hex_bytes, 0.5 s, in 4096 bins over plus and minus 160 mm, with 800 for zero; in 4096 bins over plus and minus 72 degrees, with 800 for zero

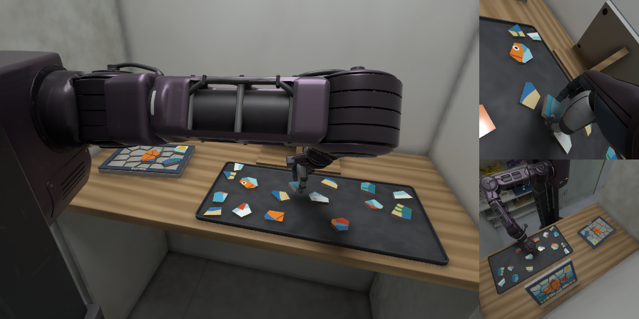R 158 421 602, -1 100 2, -15 -2 99, 17, tips 13 18 104, 13 59 105, 5 38 52, -9 35 48, -18 35 43. Base. Camera 1307, 0 50 87, 100 0 0

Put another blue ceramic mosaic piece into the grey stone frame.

CFFCA182D805805649F7D800800800800800800800800800800800800800800800800800800
